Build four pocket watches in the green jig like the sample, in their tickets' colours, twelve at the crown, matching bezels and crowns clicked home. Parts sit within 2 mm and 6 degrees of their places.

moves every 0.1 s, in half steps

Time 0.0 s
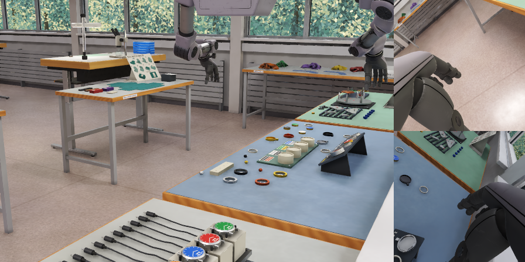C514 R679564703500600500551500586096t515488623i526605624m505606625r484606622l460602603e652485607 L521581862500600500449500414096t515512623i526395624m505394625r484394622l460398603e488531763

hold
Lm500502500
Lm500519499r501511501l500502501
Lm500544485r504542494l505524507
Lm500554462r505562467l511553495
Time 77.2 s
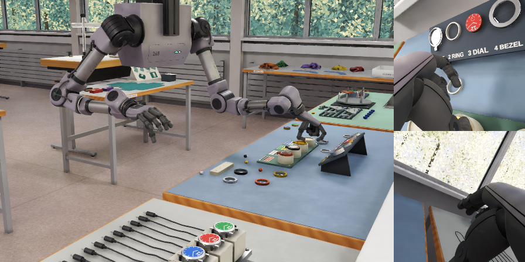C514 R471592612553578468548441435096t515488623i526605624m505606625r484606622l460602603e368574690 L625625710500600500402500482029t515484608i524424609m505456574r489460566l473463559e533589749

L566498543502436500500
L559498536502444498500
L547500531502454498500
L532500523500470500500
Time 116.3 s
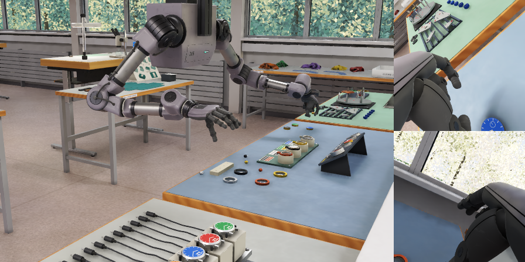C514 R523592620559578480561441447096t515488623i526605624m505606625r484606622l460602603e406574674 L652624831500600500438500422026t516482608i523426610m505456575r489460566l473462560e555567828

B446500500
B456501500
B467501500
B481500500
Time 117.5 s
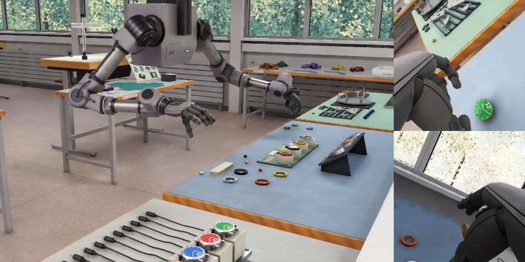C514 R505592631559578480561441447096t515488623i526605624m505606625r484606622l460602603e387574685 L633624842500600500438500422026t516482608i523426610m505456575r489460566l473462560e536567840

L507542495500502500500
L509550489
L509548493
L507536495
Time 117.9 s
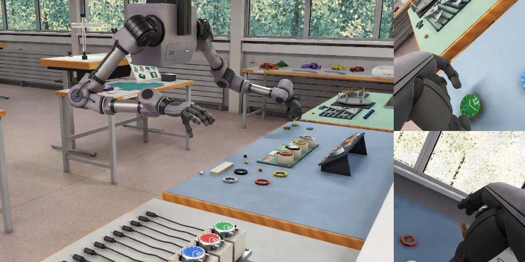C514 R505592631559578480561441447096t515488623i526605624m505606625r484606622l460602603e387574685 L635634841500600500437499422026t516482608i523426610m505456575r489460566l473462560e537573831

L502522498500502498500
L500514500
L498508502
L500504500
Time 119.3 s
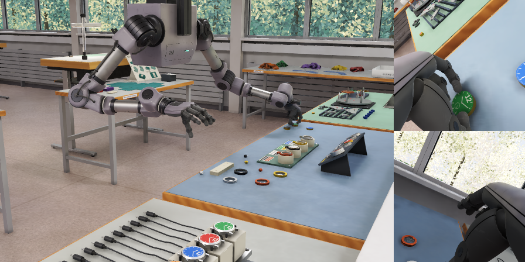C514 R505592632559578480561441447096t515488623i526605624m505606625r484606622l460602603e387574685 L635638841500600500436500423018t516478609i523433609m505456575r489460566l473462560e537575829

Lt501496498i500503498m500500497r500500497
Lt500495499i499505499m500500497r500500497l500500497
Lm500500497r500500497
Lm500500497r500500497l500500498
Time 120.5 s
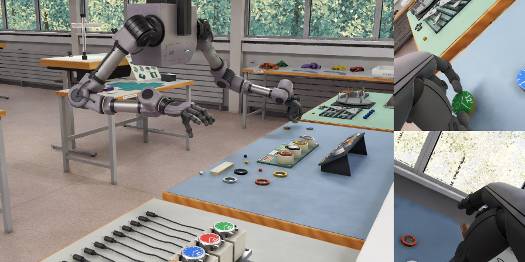C514 R505592632559578480561441447096t515488623i526605624m505606625r484606622l460602603e387574685 L635633840500600501436500424017t515477609i523433610m505456564r488458556l473461552e537573832

L495450465500524500500
L491454443498538500500
L487468422498552500500
L485484406500564502500
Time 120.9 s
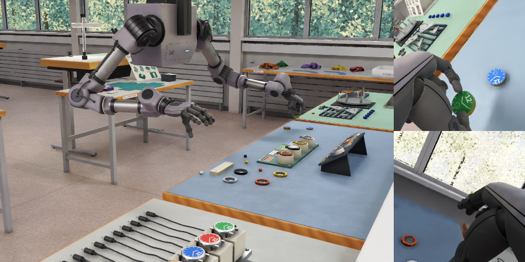C514 R505592632559578480561441447096t515488623i526605624m505606625r484606622l460602603e387574685 L633623826500600501414501449018t515477609i523433610m505455563r488458556l472460551e533569839

L484496394500572502500
L485500390498574500500
L484502394498574500500
L484502394498574500500
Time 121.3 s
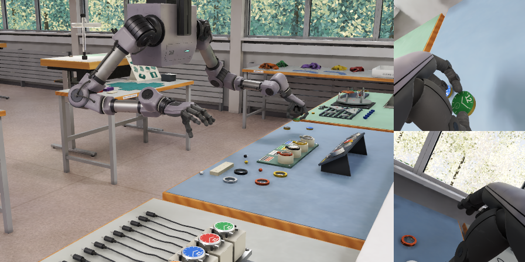C514 R505592632559578480561441447096t515488623i526605624m505606625r484606622l460602603e387574685 L629623805500600501400500495018t515477609i523433610m505455563r488458556l472460551e530572838

L484500394498572500500
L484500394498572500500
L484500394498572500500
L485498390498574500500
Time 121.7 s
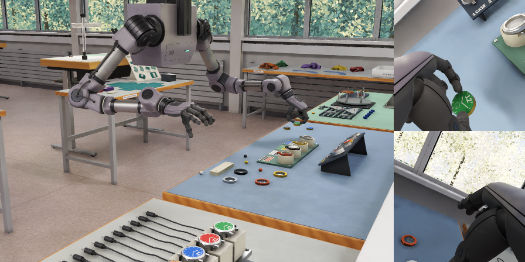C514 R505592632559578480561441447096t515488623i526605624m505606625r484606622l460602603e387574686 L625623779501600501416500554018t515477609i523433610m505455563r488458556l472460551e531578829

L486500392500572502500
L486500394500574502500
L484500392498574502500
L484500392498572502500
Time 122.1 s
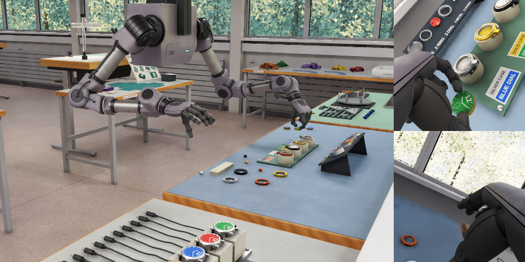C514 R505592632559578480561441447096t515488623i526605624m505606625r484606622l460602603e387574686 L622623756500600500457500590018t515477609i523433610m505455563r488458556l472460551e538583811

L484500394500572500500
L486498394500572500500
L486498394500572500500
L484498392500574500500
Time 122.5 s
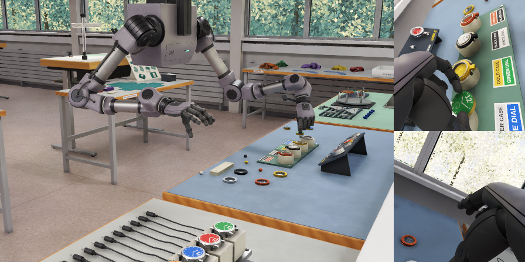C514 R505592632559578480560441447096t515488623i526605624m505606625r484606622l460602603e387574686 L619623733501600500510500600018t515477609i523433610m505455563r488458556l472460551e547583786

L484498400500568500500
L488498416500556500500
L490500439500544500500
L494500461500528500500
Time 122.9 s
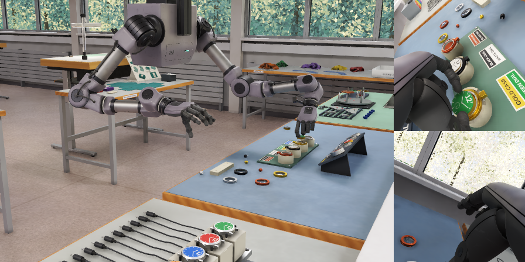C514 R505592631559578480560441447096t515488623i526605624m505606625r484606622l460602603e387574686 L616623717500600500545500589018t515477609i523433610m505455563r488458556l472460551e555574765

L496500480500514500500
hold
L500500500
hold
hold
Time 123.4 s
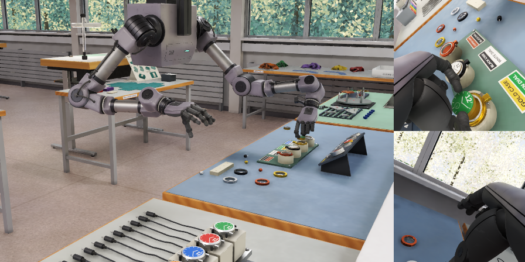C514 R505592632559578480561441447096t515488623i526605624m505606625r484606622l460602603e387574685 L616623715500600500550500586018t515477609i523433610m505455563r488458556l472460551e556572761

hold
L500508500
L500516500500498500500
L500516500
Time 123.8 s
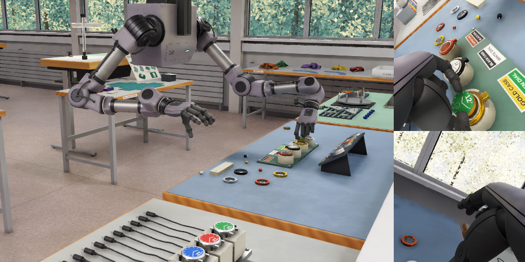C514 R505592632559578480561441447096t515488623i526605624m505606625r484606622l460602603e387574685 L616625715500600500550500587018t515477609i523433610m505455563r488458556l472460551e556572761

L500514500
L500510500
L500508500
L500508500
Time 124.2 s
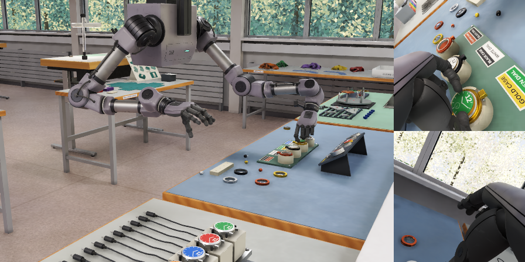C514 R505592632559578480561441447096t515488623i526605624m505606625r484606622l460602603e387574685 L616627715500600500550500587018t515477609i523433610m505455563r488458556l472460551e556572761

hold
hold
L502500500
hold
hold
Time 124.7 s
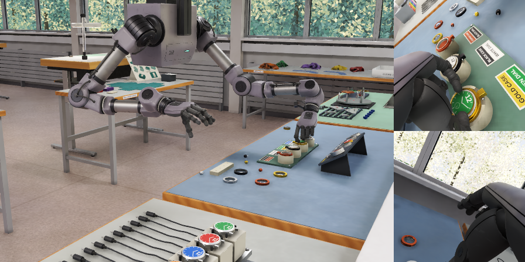C514 R505592632559578480561441447096t515488623i526605624m505606625r484606622l460602603e387574685 L616628715500600500550500587018t515477609i523433610m505455563r488458556l472460551e556572761

Lt501497499i500505498
Lt500499499i500502499
Lt500501500i500499500
hold
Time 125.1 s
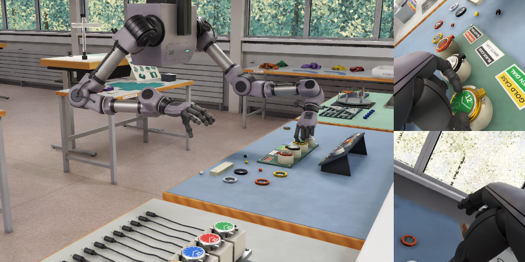C514 R505592632559578480561441447096t515488623i526605624m505606625r484606622l460602603e387574685 L616628715500600500550500587018t515477609i523433610m505455563r488458556l472460551e556572761

Li500499500
Lt500503500i500496500m500501504r500501503l500501503
Lt500505500i501493500m500501506r500502506l501502505
Lt500503500m500500506r500502506l501502505
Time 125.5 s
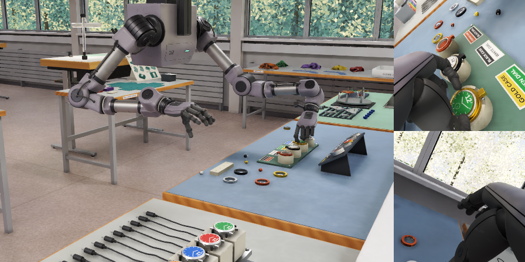C514 R505592632559578480561441447096t515488623i526605624m505606625r484606622l460602603e387574685 L616628715500600500550500587025t515481609i523427610m505456568r489459560l473462555e556572761

Lm500500506r500501506l500501505
Lm500500505r500500504
Lm500500504r500500503l500500503
Lm500500502
hold
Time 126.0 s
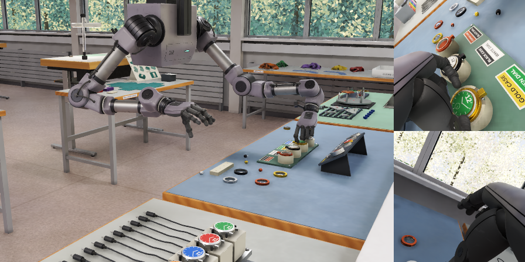C514 R505592632559578480561441447096t515488623i526605624m505606625r484606622l460602603e387574685 L616628715500600500550500587026t515482609i523425610m505456574r489460566l473463560e556572761

hold
L500496500
L500492500
L500490500
L500488502
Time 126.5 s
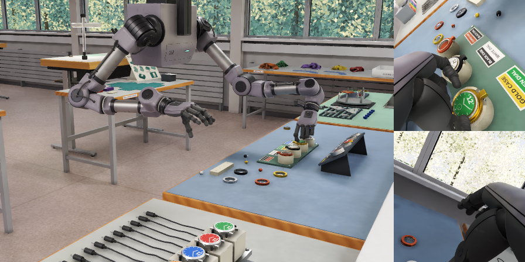C514 R505592632559578480561441447096t515488623i526605624m505606625r484606622l460602603e387574685 L616626715500600500550500587026t515482609i523425610m505456574r489460566l473463560e556572761

L501488506500496500500
L504490517500492500500
L512494537500484502500
L520498560500476502500
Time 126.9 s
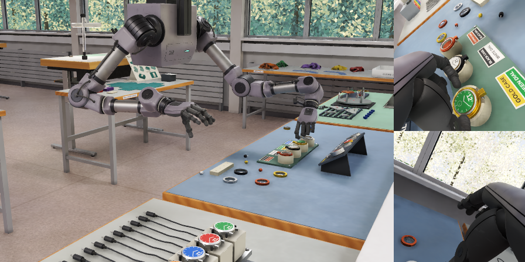C514 R505592631559578480561441447096t515488623i526605624m505606625r484606622l460602603e387574685 L617624717500600500546500589026t515482609i523425610m505456574r489460566l473463560e556574765

L530500587500464500500
L534502602500456500500
L537502612500452500500
L541500615500450500500
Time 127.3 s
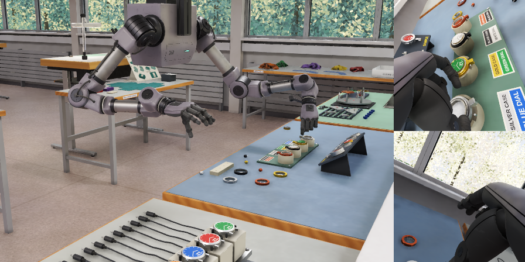C514 R505592632559578481561441447096t515488623i526605624m505606625r484606622l460602603e387574685 L624624740500600500514500599026t515482609i523425610m505456574r489460566l473463560e554578786

L541500616500448500500
L539500616500450498500
L539500616500450498500
L541500618500450500500
